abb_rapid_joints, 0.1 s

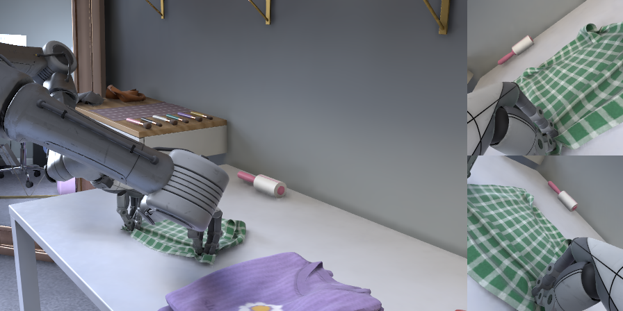R joints 51 48 -83 109 19 -48 67, 632 -101 16, 3 1 -100, 87 50 3, 0, tips 18 47 133, 26 52 135, 5 52 136, -11 51 132. L joints 77 43 -122 122 15 -75 136, 562 125 17, 3 0 -100, -99 -15 -3, 0, tips 18 -45 134, 27 -57 137, 4 -50 133, -11 -51 131. Torso joints 712. Base. Camera -36 -1208 588, 55 80 -26, 82 -57 0
T_ROB_R: MoveAbsJ [50.9,48.4,-83.0,109.2,18.7,-48.3,66.5], vmax, fine, tool0;
T_ROB_R: g_MoveTo 0.0;
T_ROB_R: Set_thumb [18.1,47.4,132.9];
T_ROB_R: Set_index [25.9,52.3,135.1];
T_ROB_R: Set_middle [4.9,51.7,135.5];
T_ROB_R: Set_ring [-11.3,51.5,131.6];
T_ROB_L: MoveAbsJ [76.8,43.2,-122.1,122.3,14.6,-75.4,136.2], vmax, fine, tool0;
T_ROB_L: g_MoveTo 0.0;
T_ROB_L: Set_thumb [17.7,-45.1,133.8];
T_ROB_L: Set_index [26.7,-56.8,136.6];
T_ROB_L: Set_middle [4.2,-49.9,133.2];
T_ROB_L: Set_ring [-11.4,-51.3,131.4];
Set_torso [711.6];
Set_base [0.0,0.0,0.0];

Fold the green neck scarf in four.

T_ROB_R: MoveAbsJ [51.0,48.2,-83.1,108.7,18.9,-48.2,66.4], vmax, fine, tool0;
T_ROB_R: Set_thumb [23.1,82.4,111.9];
T_ROB_R: Set_index [18.1,29.5,122.7];
T_ROB_R: Set_middle [5.5,38.6,128.0];
T_ROB_R: Set_ring [-11.4,51.9,131.3];
T_ROB_L: MoveAbsJ [76.6,43.3,-122.1,121.9,14.5,-75.0,136.1], vmax, fine, tool0;
T_ROB_L: Set_thumb [22.5,-83.3,112.1];
T_ROB_L: Set_index [18.4,-30.4,123.6];
T_ROB_L: Set_middle [5.5,-41.2,128.0];
T_ROB_L: Set_ring [-11.4,-51.9,131.4];
